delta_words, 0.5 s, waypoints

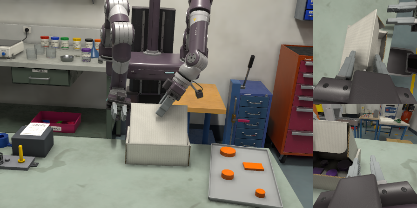R -114 527 1318, 13 15 -98, -96 -23 -16, 26. L 39 477 1263, -53 84 -9, -3 9 100, 44. Base. Camera 657, 2 34 94, 100 -5 0

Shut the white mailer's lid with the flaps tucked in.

R left 85 up 21 away 6 tipnear 2 ccw 9 tipleft 19 L left 2 down 35 away 29 tipnear 19 tipright 1 close 1 B500500500
